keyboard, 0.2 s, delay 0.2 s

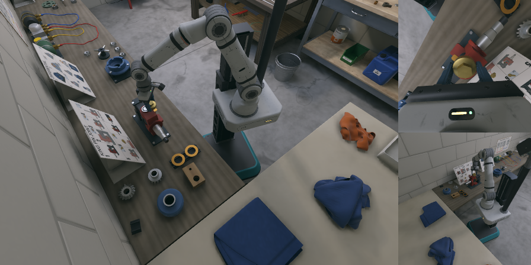R -269 826 714, 0 100 0, -14 0 -99, 55. Base. Camera 1059, -2 84 55, 100 2 0

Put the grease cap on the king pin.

> a9 f7 w1 q1 x5
